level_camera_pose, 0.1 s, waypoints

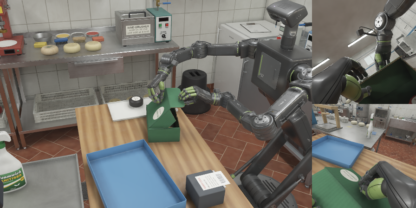R 20 761 1362, 21 87 -45, -90 -1 -43, 0, tips 14 43 123, 22 52 126, 4 51 125, -12 51 122, -27 53 109. L 136 740 1340, -89 46 -5, 46 89 2, 26, tips 15 -26 124, 21 -67 125, 4 -67 125, -13 -68 121, -28 -70 109. Base. Camera 1786, 0 50 87, 100 -1 0
R505690591521587455410499457000t500500500i500500500m500500500r500500500l500500500 L534685585411546495546589502026t500500500i500500500m500500500r500500500l500500500 B500500500

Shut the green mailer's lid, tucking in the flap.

R506690590t501501500i500497499m501500500 L532691585412547496547588503025m500501500
